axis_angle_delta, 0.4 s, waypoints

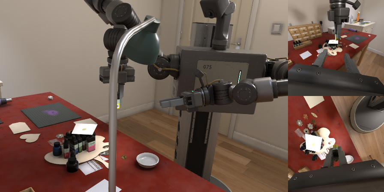R 326 -418 164, 0 -1 -100, -47 88 -1, 15. L 326 -251 166, 6 -97 -23, -97 -1 -24, 54. Camera 1081 -333 430, -95 1 -30, -1 100 6

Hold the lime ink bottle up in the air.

right position: -0.6 4.7 0.6; rotation: 0.05 0.04 -1.00 9.9; gripper: 0.0
left position: -1.9 -3.6 0.0; rotation: -0.62 0.45 0.64 17.0
